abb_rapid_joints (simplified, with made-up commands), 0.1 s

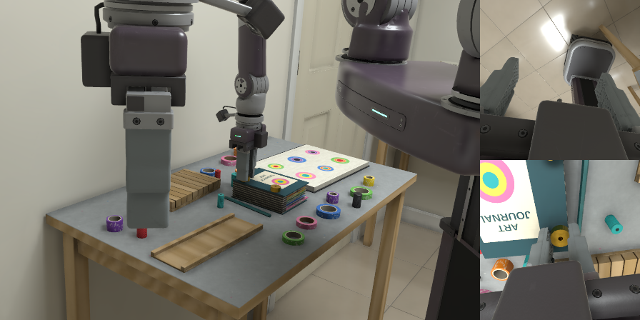R joints 59 66 13 106 -3 -4 165, 228 -461 69, 0 1 -100, 65 76 1, 22. L joints 20 33 3 96 0 47 -20, 466 338 361, 0 0 -100, 0 -100 0, 94. Torso joints 879. Base. Camera 466 727 515, -17 -93 -32, -98 16 6
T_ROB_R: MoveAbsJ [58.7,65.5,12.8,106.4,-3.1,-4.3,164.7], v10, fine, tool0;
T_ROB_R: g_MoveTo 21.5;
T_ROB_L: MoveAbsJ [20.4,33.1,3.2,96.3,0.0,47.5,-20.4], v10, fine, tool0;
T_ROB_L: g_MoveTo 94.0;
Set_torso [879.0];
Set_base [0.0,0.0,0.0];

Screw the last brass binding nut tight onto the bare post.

T_ROB_R: MoveAbsJ [58.6,65.5,12.8,106.2,-3.0,-4.2,164.1], v10, fine, tool0;
T_ROB_R: g_MoveTo 32.5;
